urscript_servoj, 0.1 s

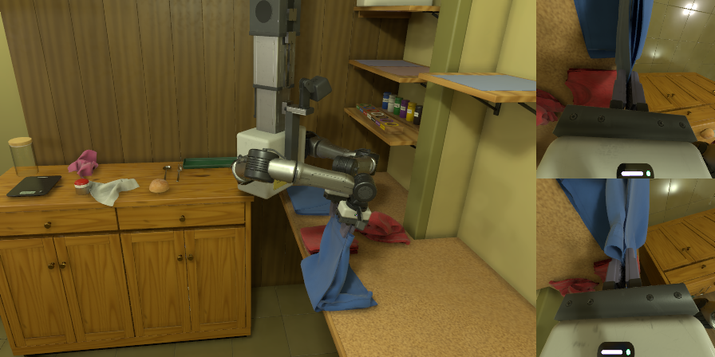R joints 124 41 -127 84 -60 93 77, 548 -323 223, -22 -7 -97, -68 -71 21, 5. L joints 91 -11 -74 75 88 -88 38, 455 -232 223, 1 -31 -95, -75 -63 20, 5. Torso joints 388. Base. Camera 1025 -1384 891, -55 73 -39, 79 61 2
servoj([2.1577, 0.7144, -2.2250, 1.4729, -1.0538, 1.6210, 1.3413]) # right
rq_move(241) # right
servoj([1.5913, -0.1949, -1.2898, 1.3133, 1.5290, -1.5291, 0.6573]) # left
rq_move(242) # left
set_torso([0.388])
set_base([0.000, 0.000, 0.0000])

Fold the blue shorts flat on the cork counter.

servoj([2.1474, 0.6968, -2.2267, 1.4565, -1.0504, 1.6295, 1.3407]) # right
rq_move(250) # right
servoj([1.5803, -0.1843, -1.2852, 1.3157, 1.5333, -1.5237, 0.6501]) # left
rq_move(255) # left
